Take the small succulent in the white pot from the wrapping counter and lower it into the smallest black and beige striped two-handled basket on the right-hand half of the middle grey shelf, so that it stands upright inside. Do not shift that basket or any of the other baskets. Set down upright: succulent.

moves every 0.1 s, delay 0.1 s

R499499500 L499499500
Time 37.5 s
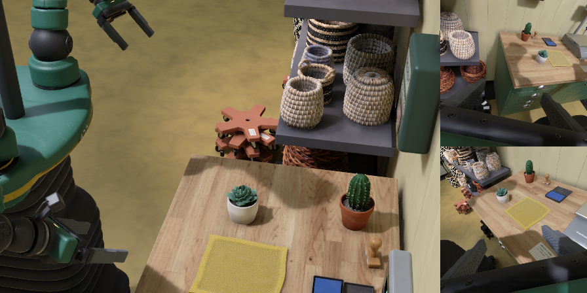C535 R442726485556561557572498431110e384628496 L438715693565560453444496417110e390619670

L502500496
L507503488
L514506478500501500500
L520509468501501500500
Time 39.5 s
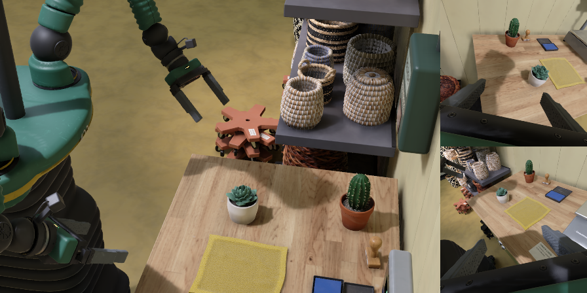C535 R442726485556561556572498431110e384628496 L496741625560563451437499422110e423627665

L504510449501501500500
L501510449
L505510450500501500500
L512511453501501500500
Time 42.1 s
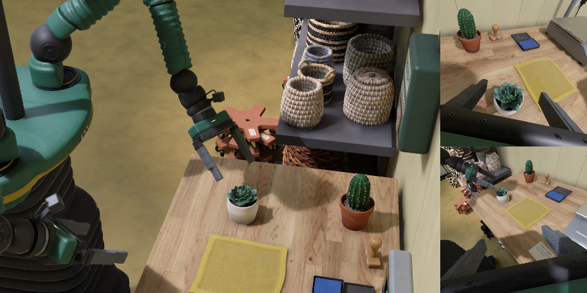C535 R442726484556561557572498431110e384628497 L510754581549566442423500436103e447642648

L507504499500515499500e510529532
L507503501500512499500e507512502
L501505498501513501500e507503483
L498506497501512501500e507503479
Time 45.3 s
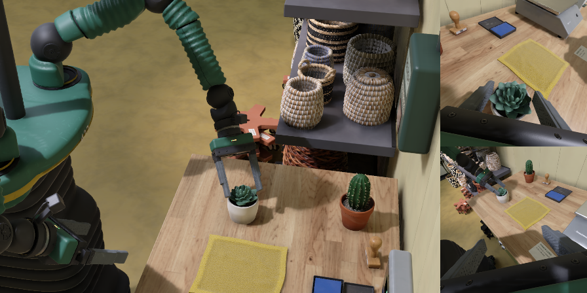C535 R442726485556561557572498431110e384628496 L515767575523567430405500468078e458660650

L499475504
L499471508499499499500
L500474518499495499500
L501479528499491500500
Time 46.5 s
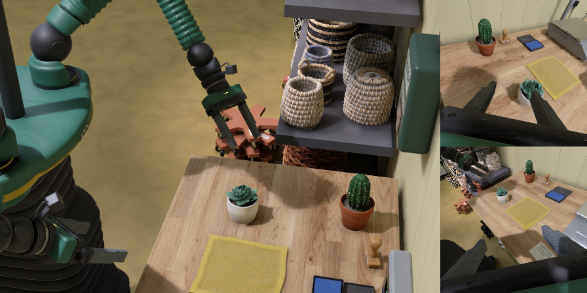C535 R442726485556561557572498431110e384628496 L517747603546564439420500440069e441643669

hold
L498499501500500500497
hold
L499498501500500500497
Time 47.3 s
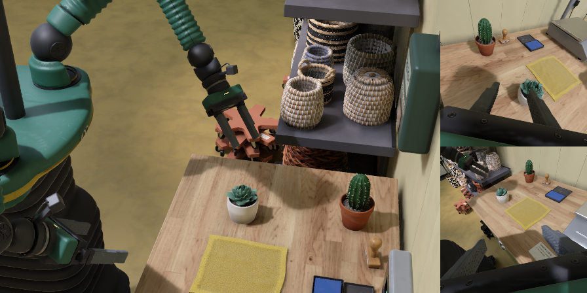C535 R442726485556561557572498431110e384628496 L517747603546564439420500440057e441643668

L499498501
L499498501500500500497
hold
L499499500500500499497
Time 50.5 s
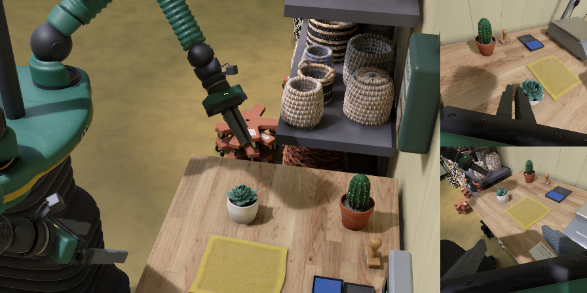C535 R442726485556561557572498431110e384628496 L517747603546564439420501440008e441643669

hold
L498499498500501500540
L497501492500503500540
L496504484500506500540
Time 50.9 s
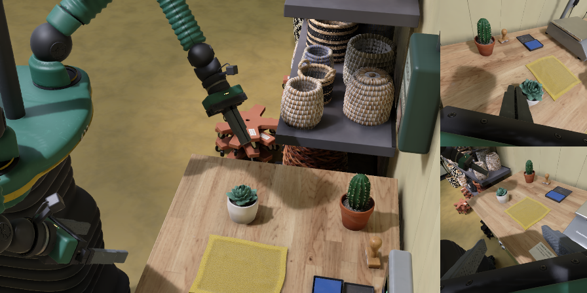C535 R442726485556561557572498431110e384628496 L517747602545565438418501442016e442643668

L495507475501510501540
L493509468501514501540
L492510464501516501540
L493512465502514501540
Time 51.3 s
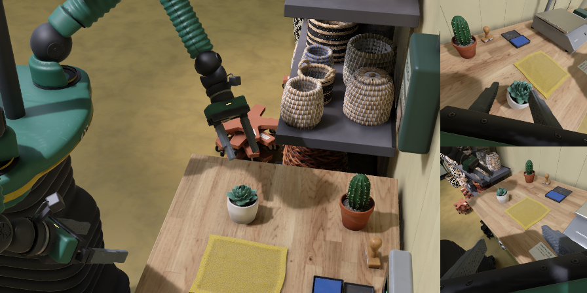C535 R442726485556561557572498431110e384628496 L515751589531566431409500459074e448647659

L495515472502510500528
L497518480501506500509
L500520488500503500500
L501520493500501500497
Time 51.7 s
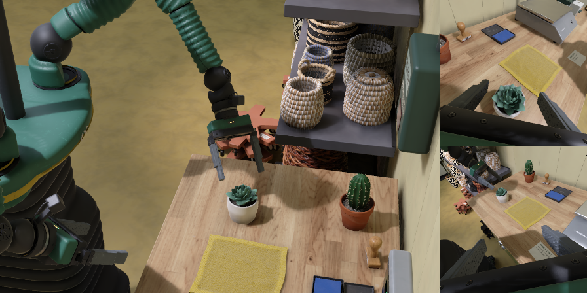C535 R442726484556561557572498431110e384628496 L514759579523567430405500469097e454654652

L501518495
L502515495499499500497
L501513495
L500510497
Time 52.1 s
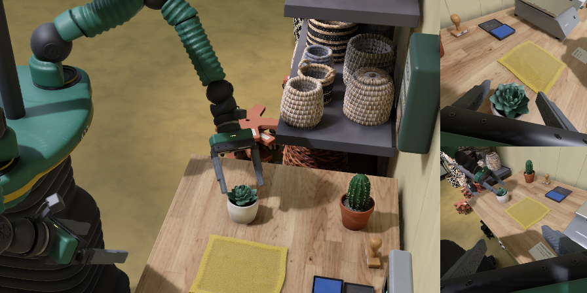C535 R442726485556561557572498431110e384628496 L515767576523567429405499468091e458661652

L499505499
hold
hold
hold
hold
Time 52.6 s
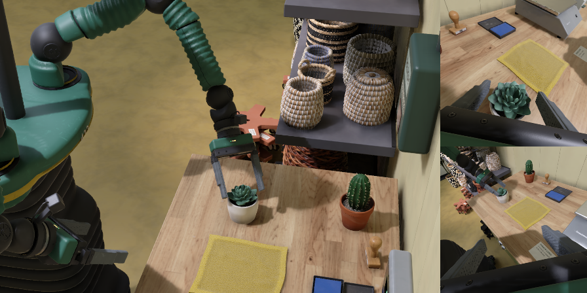C535 R442726485556561557572498431110e384628496 L515769575523567429405500468091e458662652

L500498501500500500497
hold
L499498501500500499497
hold
L499499502500500500497
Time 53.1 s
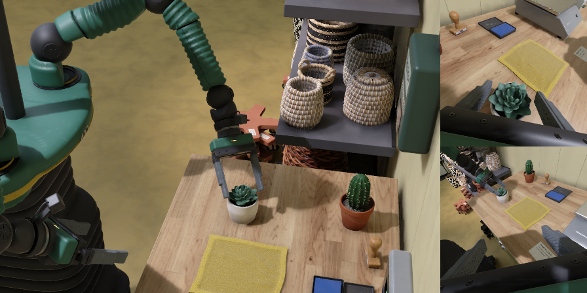C535 R442726485556561557572498431110e384628496 L515769575524567429405500468085e458662652

hold
L499499501500500500497
hold
L499498501500500500497
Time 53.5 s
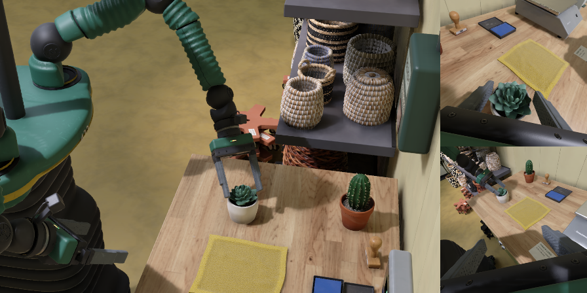C535 R442726485556561557572498431110e384628496 L515769575524567430405500468079e458662652

hold
L499498501500500500497
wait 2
L499497501
L499493501
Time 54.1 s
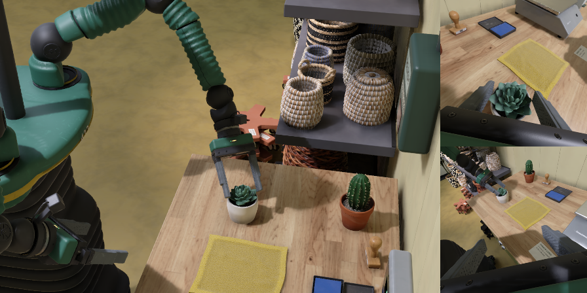C535 R442726485556561557572498431110e384628496 L515769575523567430405500468078e458662652

L499487501
L499481502
L498474505
L499471511499498500500
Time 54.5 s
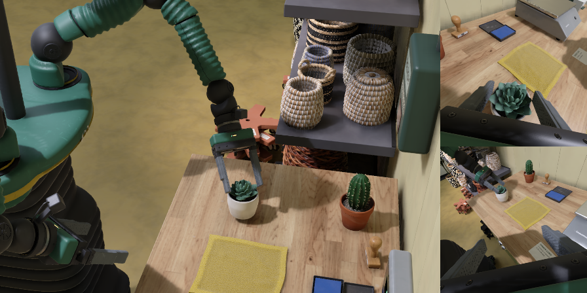C535 R442726485556561557572498431110e384628496 L515762576523567430405500468078e456656651

L500474521499493499500
L501478530499489499500
L502480538498487499500
L502481543498487499500
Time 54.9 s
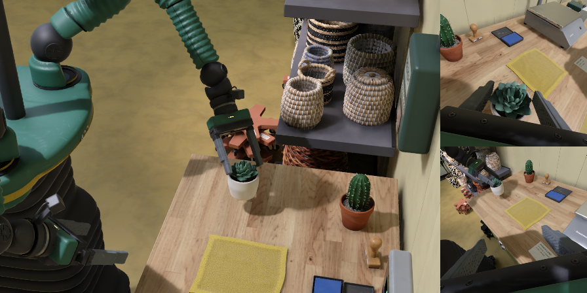C535 R442726484556561557572498431110e384628496 L516754585532566433410500457078e451650657

L502482545498487499500
L502483544498486499500
L502483543499486499500
L501483543499487499500e479487515
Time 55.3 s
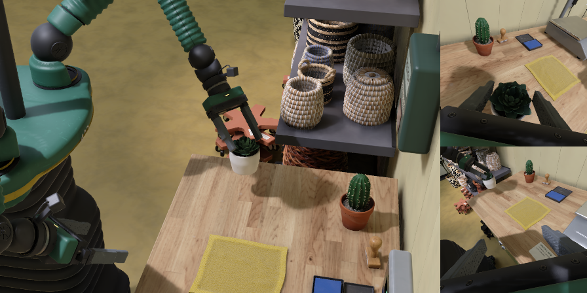C535 R442726485556561557572498431110e384628496 L518746606548564441422501438078e439643672

L501482543498487499500e479486510
L501482541498486499500
L501484539499487499500
L501486533499490499500
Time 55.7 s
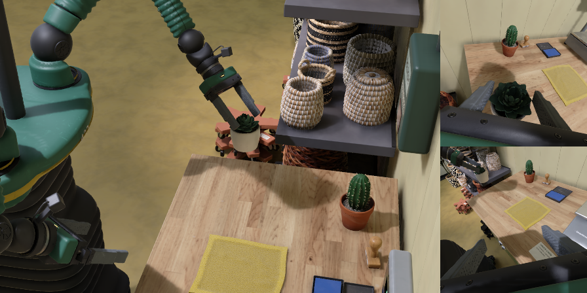C535 R442726485556561557572498431110e384628496 L518740622559563449434500425078e432638675

L501490524499493499500
L500493515499495499500
L499496507
L499497502500499500500
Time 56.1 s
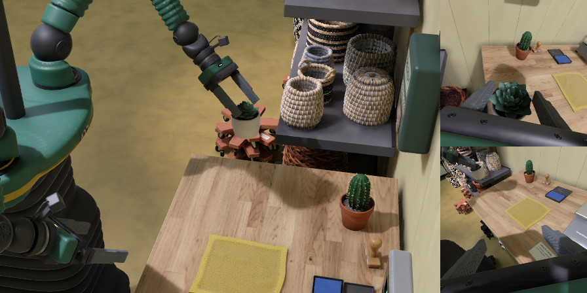C535 R442726485556561557572498431110e384628496 L519737631564561454442500419078e427635676

hold
hold
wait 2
L498498500
hold
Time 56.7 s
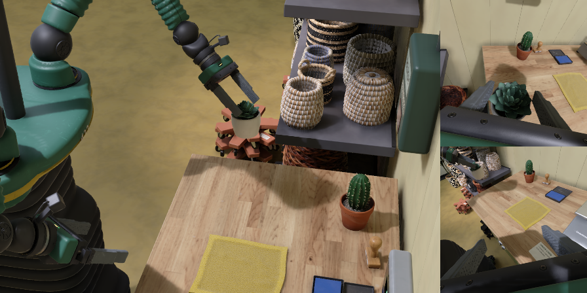C535 R442726485556561557572498431110e384628496 L519737631564562455442500418078e427634675

hold
L498497500
B500503500
B499510500
B499519500
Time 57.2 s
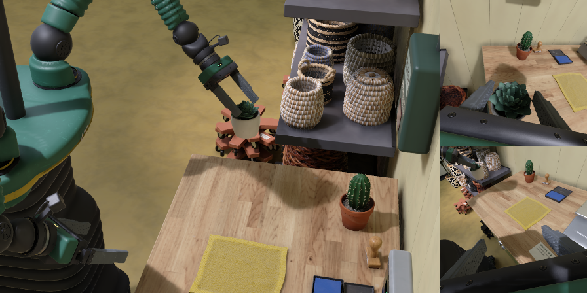C535 R442726485556561557572498431110e384628498 L519736631564562455442500418078e427634677

B499528500
B498535500
B497542500
B497549500
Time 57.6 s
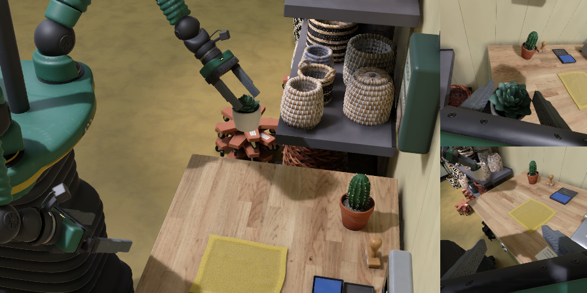C535 R444726498556561557573498431110e386627514 L520737644564562455442500418078e428635693

B497554500
B497558500
B497562500
B497566500
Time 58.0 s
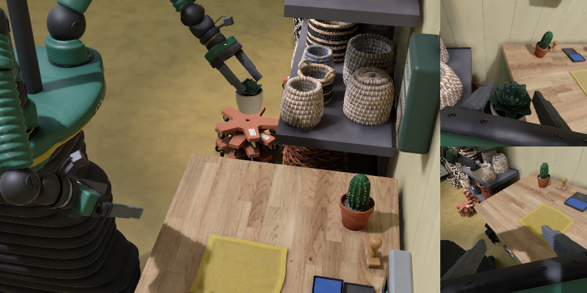C535 R447726524556561557573498431110e389627540 L524737670564562455442500418078e432634718

B497568500
B496568500
B496567500
B497566500
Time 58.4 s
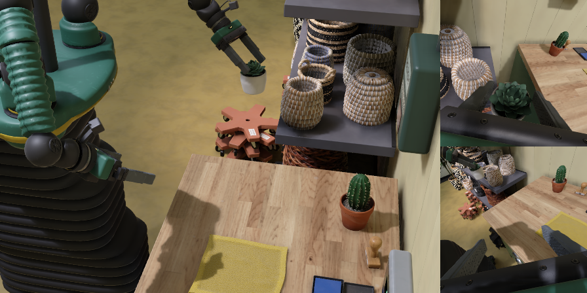C535 R451726554556561557572498431110e393627569 L528737700564562454442500418078e436634748

B497564500
B497560500
B497555499
B497550499
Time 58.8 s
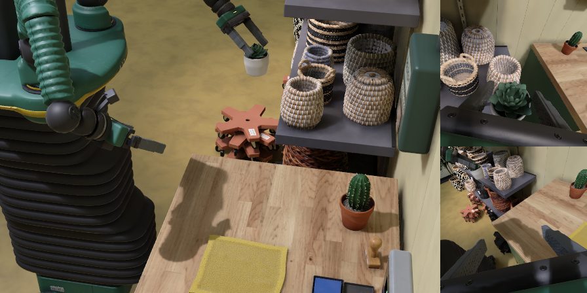C535 R455725582556561556572498431110e397628596 L532737729564562454442500418078e440634775

B497544500
B498537501
B499530500
B499522500
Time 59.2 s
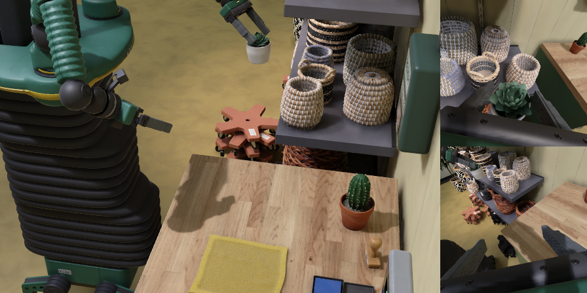C535 R457725600556561556572497431110e398628610 L534737746564562454442499418078e441634789

B499513500
B500505500
hold
hold
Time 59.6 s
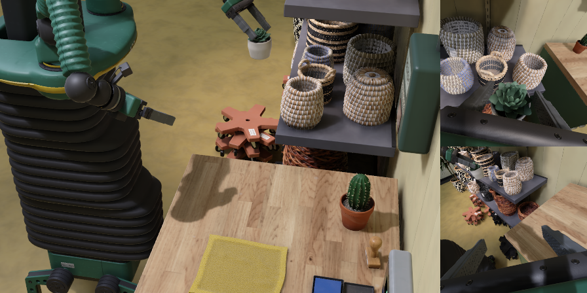C535 R458725606556561556572498431110e399628616 L535737752564562454442500419078e442634795

hold
hold
hold
hold
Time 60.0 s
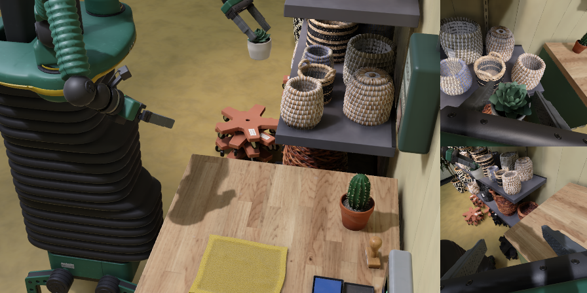C535 R458726604556561557572498431110e399628617 L535737751564562455442500418078e442634795

hold
hold
R498499499 L498497499
hold
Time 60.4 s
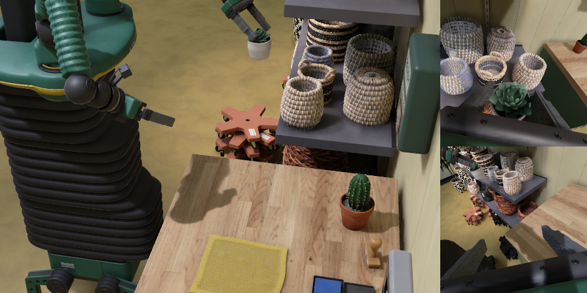C535 R458726605556561556572498431110e399628617 L535737751564562454442500418078e442634796

L499498499
L506500496
L514502491
L524505485500499500500
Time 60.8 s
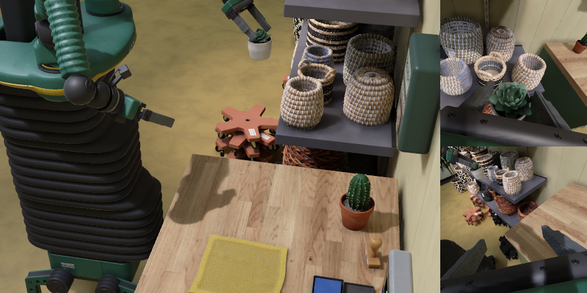C535 R457726605556561556572498431110e399628617 L537737750564562454442500418078e445636795

L532507480500498500500
L536508477
L536508478500498499500
L537507482
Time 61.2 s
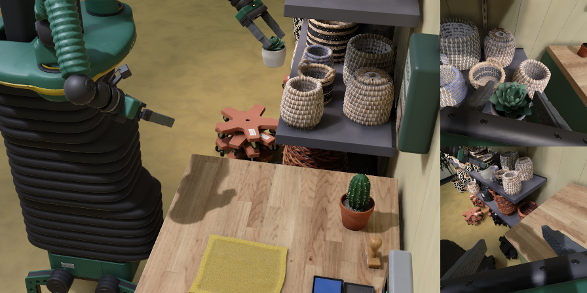C535 R458726605556561556572498431110e399628617 L549741742564562455443500418078e454642792

L537506486
L535504494500499500500e515551529
L533500506e508567544
L534495518e504567536
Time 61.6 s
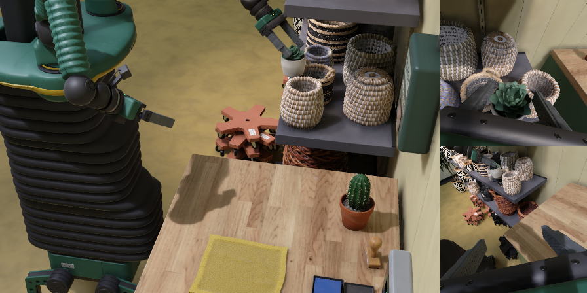C535 R458726604556561557572498431110e399628617 L567745735565563457445500417078e464664799

L531495520e505556518
L528499518e508546504
L526504515
L518514508501499502500
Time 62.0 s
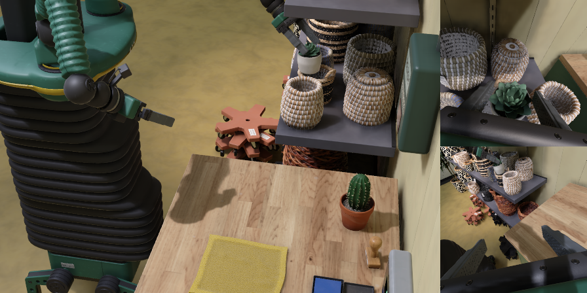C535 R458726605556561556572498431110e399628617 L580746743565563457445500417078e467684802

L509522503503499505500
L504526500504500506500
L501527499504500505500
L500524499504499504500
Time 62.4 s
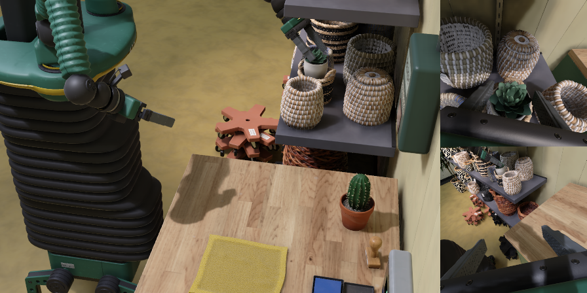C535 R458726605556561556572498431110e399628617 L585757745560569460445499417078e471692795

L499519499503499503500
L499514500502500502500
L498511501
L498509500
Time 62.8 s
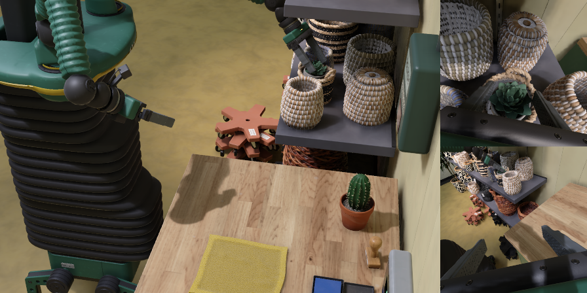C535 R458726605556561557572498431110e399628617 L585766744557573463445500416078e473696791

L498509500
L498510500
L498509501
L498504501
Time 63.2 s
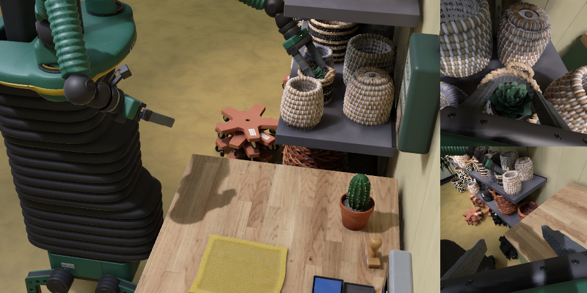C535 R457726605556561557572498431110e399628617 L585771744557573463445500416078e473699789

L498500500
hold
hold
hold
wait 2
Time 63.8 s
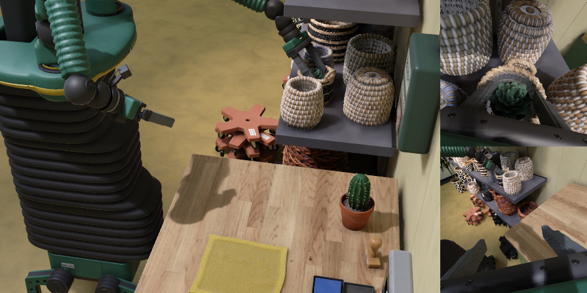C535 R458726605556561557572498431110e399628617 L585772744557573463445500416078e473699789

L499496500
hold
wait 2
L498498500500500500503
hold
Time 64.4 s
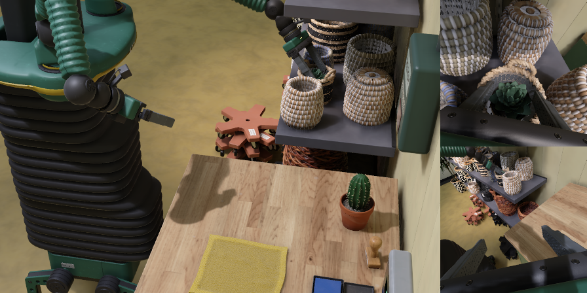C535 R458726605556561557572498431110e399628617 L585772744557573463445500416078e473699789

L498495500
L498490501
L498487501
L498485500
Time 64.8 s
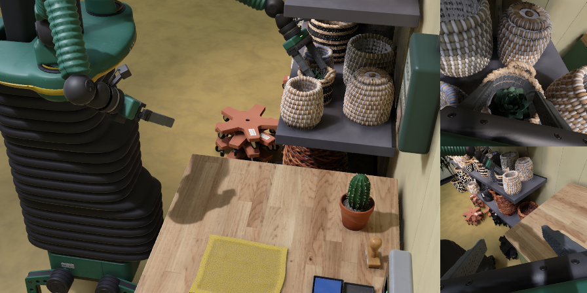C535 R457726605556561557572498431110e399628617 L585770744557573463445500416081e473698789

L498482500
L497479502499500499503
L495475504498500497511
L490472506497500496500
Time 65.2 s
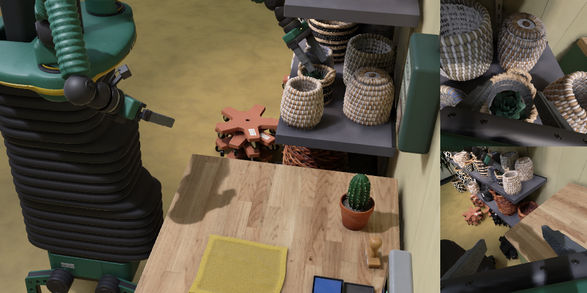C535 R457726605556561557572498431110e399628617 L584762744558573463445500416090e473694792

L483473511496500495505
L474480517496500495500
L467487522497500496504
L463492524497501496500
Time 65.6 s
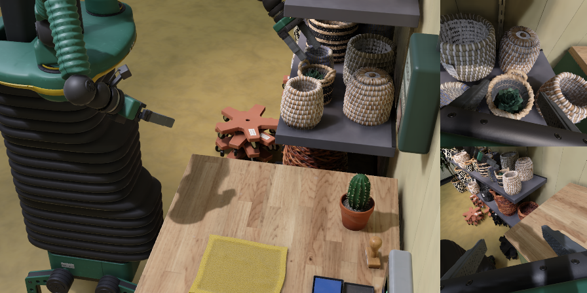C535 R457726605556561557572498431110e399628617 L575753751563566460446500416101e462684808

L461494524497501496505
L461494525497501497500e467489529
L462494524497500497503e466491526
L465495522498500497500e466497524
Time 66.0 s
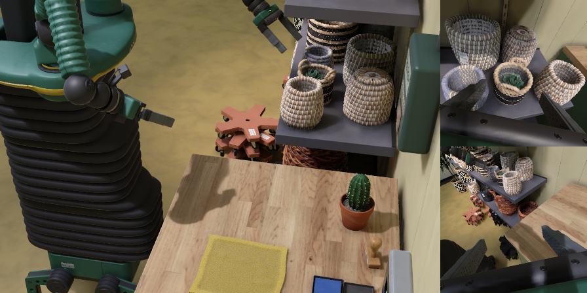C535 R457726605556561557572498431110e399628617 L560751760566561457446500416109e451679818

L471495517498501497500e470503520
L479496512e477507515
L487498507499500499500
L494499503
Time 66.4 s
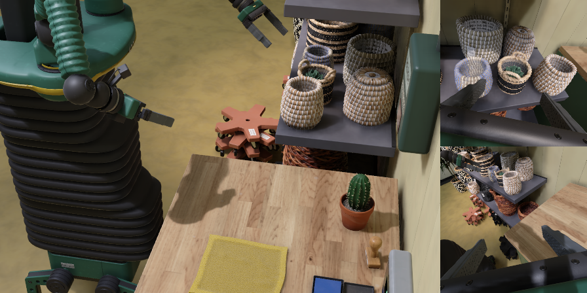C535 R457726605556561557572498431110e399628616 L549749767569558456446500416109e438677827

hold
hold
hold
hold
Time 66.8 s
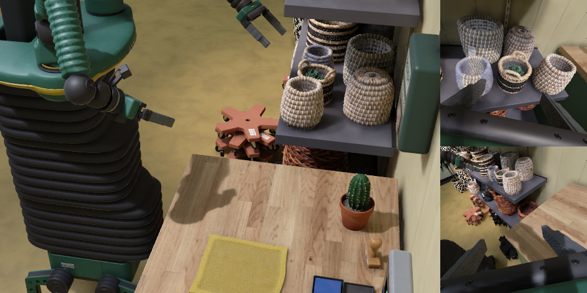C535 R458726605556561557572498431110e399628616 L549749768569558456446500416109e437677827

hold
L499499500
hold
hold
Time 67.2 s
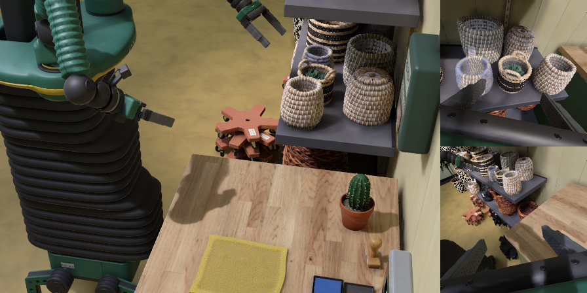C535 R457726605556561557572498431110e399628617 L549750768569558456446500416109e437678827

hold
hold
hold
hold
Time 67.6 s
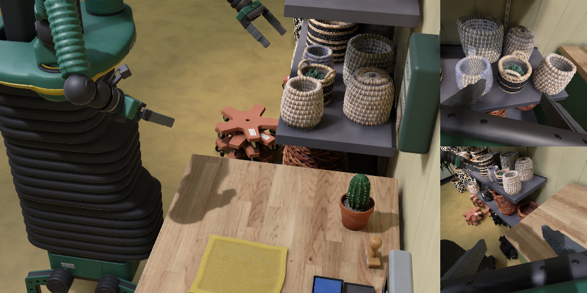C535 R457726605556561557572498431110e399628617 L549750768569558456446500416109e437678827

done
